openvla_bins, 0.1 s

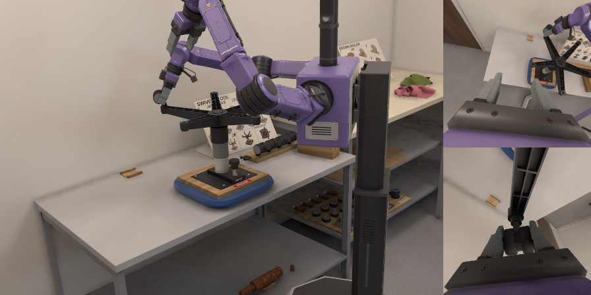R -244 -197 2075, -40 87 28, 12 36 -93, 51. L -126 -308 1546, -35 60 72, 76 -26 59, 62. Base. Camera 1600, -6 -94 -34

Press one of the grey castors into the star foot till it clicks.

128 128 128 128 128 128 112 128 128 128 128 128 128 169 128 128 128
